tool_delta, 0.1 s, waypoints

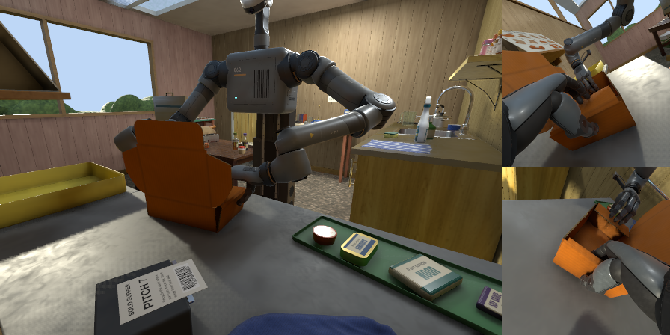R -288 314 722, 2 100 5, 92 0 -39, 6, tips 17 45 121, 25 67 124, 6 68 122, -14 68 120. L -61 264 633, -46 86 23, 83 51 -24, 52, tips 16 -12 123, 27 -81 125, 6 -81 125, -16 -81 121. Base. Camera 339, 0 27 96, 100 -1 0

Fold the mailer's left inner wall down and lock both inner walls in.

R498501504499501501494t503521490i499478491m500495498r499496499 L500496508480499501499t501500501i500500500m500500500r500500500 B500500500
